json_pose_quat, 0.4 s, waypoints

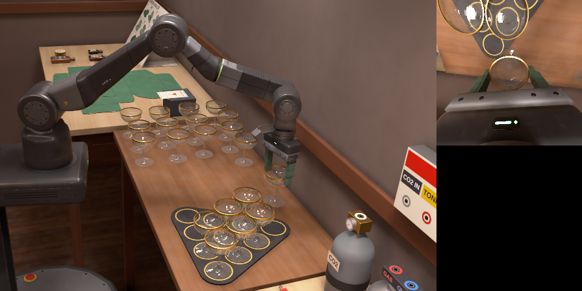R 728 -217 150, 0 0 -100, -40 91 0, 81. Base. Camera 288 -1489 908, 18 87 -45, 98 -17 6
{"arm": {"position": [0.728, -0.217, 0.150], "rotation": [0.001, -0.206, 0.978, 0.002], "gripper": 0.081}, "base": [0.000, 0.000, 0.000]}

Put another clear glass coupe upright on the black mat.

{"arm": {"position": [0.724, -0.279, 0.125], "rotation": [0.000, -0.164, 0.987, -0.002], "gripper": 0.077}}
